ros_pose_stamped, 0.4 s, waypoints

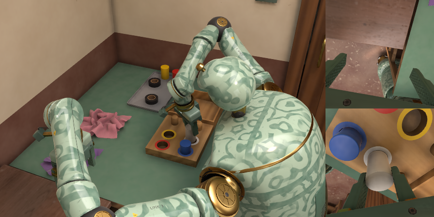R 373 -153 88, -12 -20 -97, 86 -50 0, 40. L 502 317 224, 0 0 -100, 0 -100 0, 110. Base. Camera -40 808 955, 39 -70 -59, -88 -47 -3
right_pose: {position: {x: 0.3726, y: -0.1528, z: 0.0877}, orientation: {x: 0.861, y: 0.495, z: -0.103, w: 0.059}}
right_gripper: {position: 0.0396}
left_pose: {position: {x: 0.5020, y: 0.3169, z: 0.2242}, orientation: {x: 1.000, y: 0.001, z: 0.000, w: 0.000}}
left_gripper: {position: 0.1100}
base: {forward: 0.0000, left: 0.0000, turn_left: 0.000}

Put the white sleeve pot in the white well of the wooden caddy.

right_pose: {position: {x: 0.3715, y: -0.1545, z: 0.0774}, orientation: {x: 0.860, y: 0.496, z: -0.103, w: 0.059}}
right_gripper: {position: 0.0297}
